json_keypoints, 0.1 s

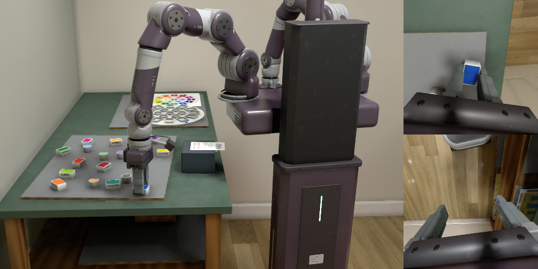R 411 -35 77, 0 0 -100, 0 100 0, 94. L -94 519 32, -1 1 -100, -92 40 1, 28. Base. Camera -1412 589 637, 93 -18 -32, -19 -98 0
{"right": {"points": [411.3, -35.0, 197.4, 411.2, -92.2, 77.6, 411.2, 21.8, 77.3]}, "left": {"points": [-92.7, 518.1, 151.7, -115.8, 528.7, 31.9, -71.3, 509.5, 31.5]}, "base": [0.0, 0.0, 0.000]}

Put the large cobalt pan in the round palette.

{"right": {"points": [411.4, -35.1, 197.4, 411.2, -92.3, 77.5, 411.2, 21.7, 77.3]}, "left": {"points": [-92.4, 517.8, 163.2, -113.2, 527.3, 43.4, -73.2, 510.1, 43.0]}, "base": [0.1, 0.0, 0.000]}
